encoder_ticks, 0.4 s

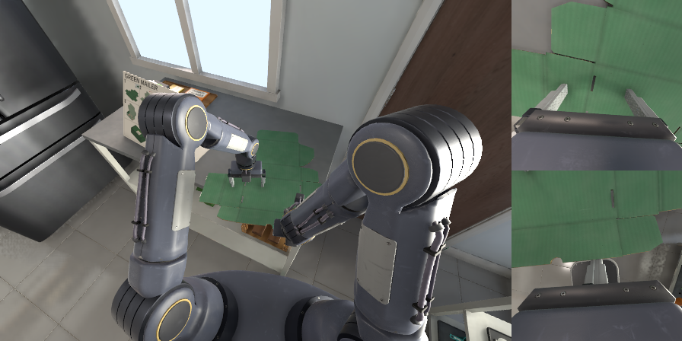R joints -47 43 -16 137 -96 16 129, 326 -64 26, 31 -1 -95, -1 -100 0, 0. L joints -18 53 -12 91 -16 41 31, 509 110 15, 1 0 -100, 14 -99 0, 110. Torso joints 579. Base. Head 8 52. Camera 46 10 706, 61 9 -79, 14 -99 0
1511,2535,1869,3603,952,2232,3520,0,1838,2647,1914,3087,1864,2513,2404,110,579,0,0,2048,2140,2639

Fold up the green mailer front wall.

1648,2433,1968,3511,1348,2313,3018,0,1844,2656,1917,3091,1864,2507,2398,110,578,0,0,2048,2139,2638
